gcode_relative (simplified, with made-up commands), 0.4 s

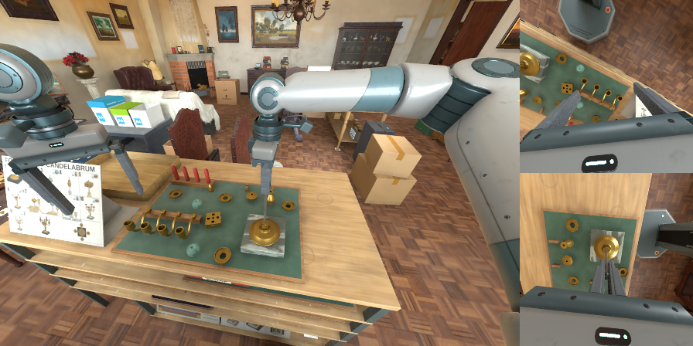R 522 3 1101, 0 0 -100, -99 17 0, 7. L 419 384 1149, 0 0 -100, -50 87 0, 128. Base. Camera 142 5 1444, 80 3 -60, 4 -100 0

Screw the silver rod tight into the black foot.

T1 G91 G1 X-0.1 Y-0.1 Z0.0 A0.5 B-0.2 C-46.0 S0.0
